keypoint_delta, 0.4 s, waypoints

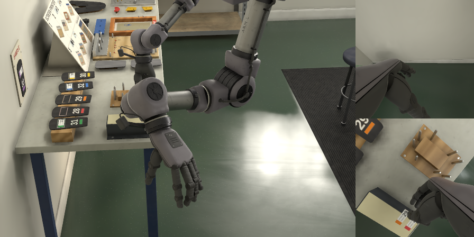R -148 962 1730, 4 55 -83, -3 83 55, 14, tips 15 32 125, 22 61 125, 5 61 125, -11 40 66, -27 38 60. L -38 782 978, -12 98 -17, -70 4 72, 96, tips 15 12 123, 26 -105 124, 5 -106 125, -16 -106 122, -40 -102 103. Base. Camera 1040, -1 52 86, 100 1 0

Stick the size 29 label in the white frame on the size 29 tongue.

R501503498500496497499504502t500500500i500501500m500501500r500500500l500500500 L500500500 B500500500
